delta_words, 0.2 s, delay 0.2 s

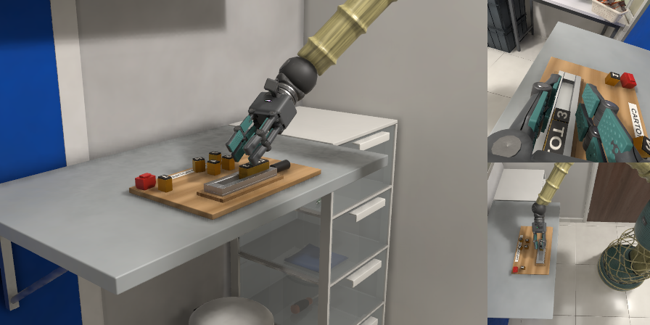R -1 310 1151, -52 55 -65, -77 2 64, 33. Camera 402, 0 28 96, 100 1 0

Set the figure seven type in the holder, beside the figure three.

R left 18 up 16 away 38 ccw 4 open 6
